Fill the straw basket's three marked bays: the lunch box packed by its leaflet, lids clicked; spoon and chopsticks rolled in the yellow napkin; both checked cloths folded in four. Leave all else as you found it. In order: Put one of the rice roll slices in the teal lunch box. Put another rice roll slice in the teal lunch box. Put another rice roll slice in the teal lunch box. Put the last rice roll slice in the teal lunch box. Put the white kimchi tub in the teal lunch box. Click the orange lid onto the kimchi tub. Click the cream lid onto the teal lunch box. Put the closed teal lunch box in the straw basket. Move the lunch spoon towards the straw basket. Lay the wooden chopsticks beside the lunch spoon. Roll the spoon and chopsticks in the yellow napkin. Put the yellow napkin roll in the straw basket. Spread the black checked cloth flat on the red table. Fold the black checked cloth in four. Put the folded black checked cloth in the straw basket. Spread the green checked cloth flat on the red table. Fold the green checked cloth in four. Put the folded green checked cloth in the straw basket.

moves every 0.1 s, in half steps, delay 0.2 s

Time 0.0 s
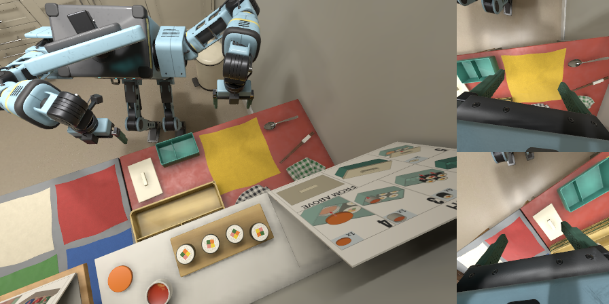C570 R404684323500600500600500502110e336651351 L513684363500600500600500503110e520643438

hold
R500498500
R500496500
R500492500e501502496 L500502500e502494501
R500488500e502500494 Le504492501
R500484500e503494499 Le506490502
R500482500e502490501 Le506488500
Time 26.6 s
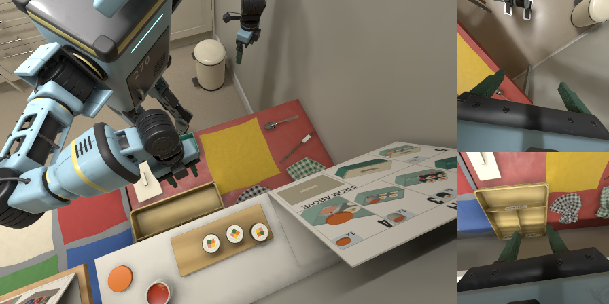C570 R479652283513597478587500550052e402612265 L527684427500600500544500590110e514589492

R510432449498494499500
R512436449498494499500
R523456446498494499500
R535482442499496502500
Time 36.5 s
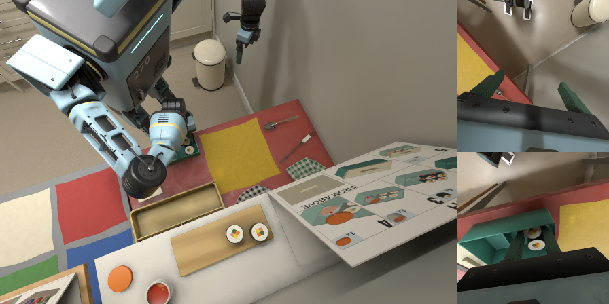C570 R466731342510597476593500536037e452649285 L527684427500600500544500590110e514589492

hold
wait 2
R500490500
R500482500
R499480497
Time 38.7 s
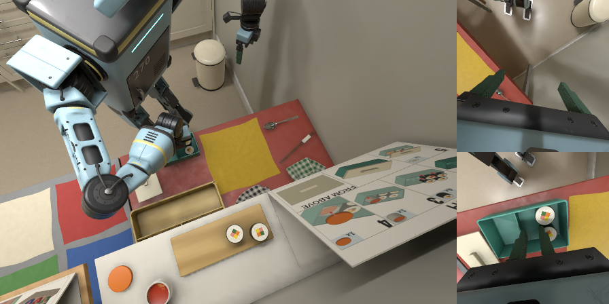C570 R460726335501600500593499536024e431642270 L527684427500600500544500590110e514589492

R500500500500500500479
R498504499
R496506499
R496506499
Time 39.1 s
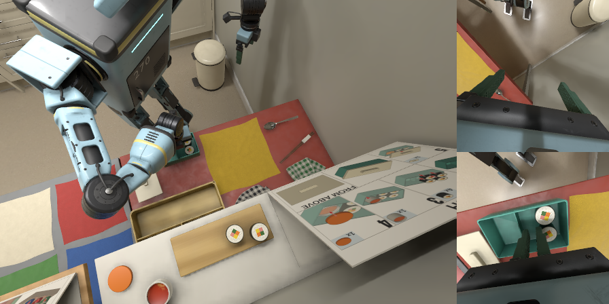C570 R460726335500600500593500536007e431642270 L527684427500600500544500590110e514589492

R496510499
R498516499
R500522500
R499524502e506510506
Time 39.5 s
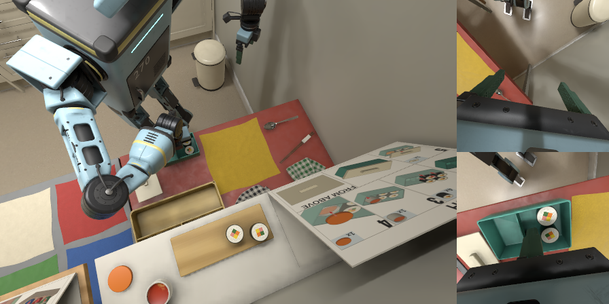C570 R459728335500600500593500536000e431643270 L527684427500600500544500590110e514589492

R500526500e506510506
R500524500
R501522503
R508512502
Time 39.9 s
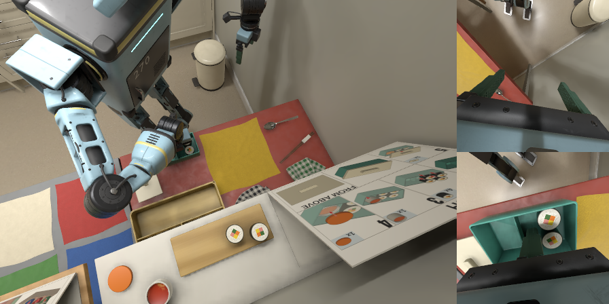C570 R459733335500600500593500536000e432646271 L527684427500600500544500590110e514589491

R510502503
R511498504
R513500504
R513500506
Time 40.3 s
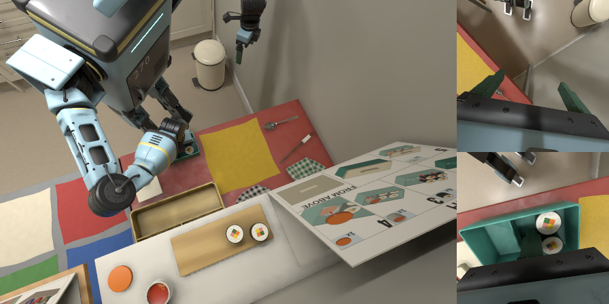C570 R460736335500600500593500536000e433648272 L527684427500600500544500590110e514589491

R511500505
R511500504
R511500504
hold
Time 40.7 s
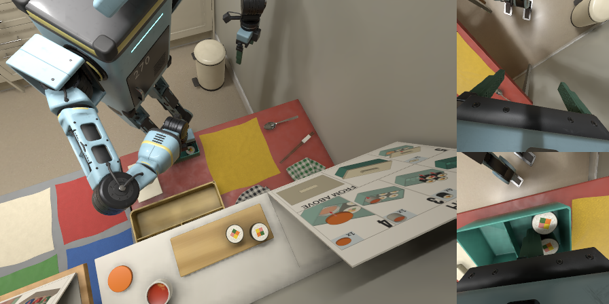C570 R463736337500600500593500536000e435648273 L527684427500600500544500590110e514589491

hold
hold
R494492498
R490480497
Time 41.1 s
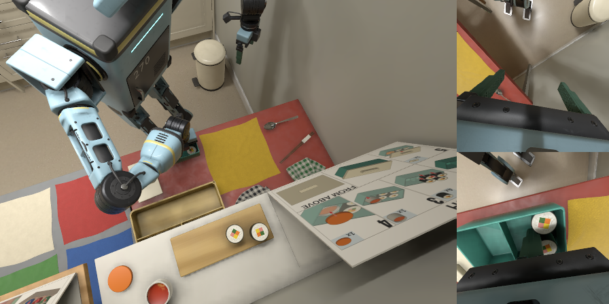C570 R465736337500600500593500536000e436648274 L527684427500600500544500590110e514589491

R494460494
R498442493
R498436493e489456488
R497440495e490458491
